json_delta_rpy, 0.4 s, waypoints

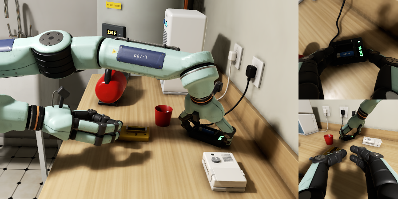R 451 603 84, 43 87 -25, 90 -45 0, 8, tips 0 -16 177, 15 14 178, -15 15 178. L 588 874 27, -10 55 -83, 100 7 -7, 96, tips 0 62 177, 15 -52 178, -15 -61 178. Camera 982 137 460, -61 70 -38, 73 68 6

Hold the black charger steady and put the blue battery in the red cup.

{"right": {"position": {"x": 0.0, "y": 0.0, "z": 0.1}, "thumb": {"thumb_x": 0.0, "thumb_y": 0.1, "thumb_z": 0.0}, "index": {"index_x": 0.0, "index_y": 0.5, "index_z": 0.3}, "middle": {"middle_x": 0.0, "middle_y": 0.4, "middle_z": 0.2}}, "left": {"position": {"x": -4.0, "y": -7.4, "z": 0.6}, "rotation": {"roll": 0.1, "pitch": 0.1, "yaw": -8.4}, "grip": 0.52, "thumb": {"thumb_x": 0.0, "thumb_y": -13.3, "thumb_z": -1.0}, "index": {"index_x": 0.0, "index_y": 8.8, "index_z": -0.7}, "middle": {"middle_x": 0.0, "middle_y": 10.0, "middle_z": -0.2}}}
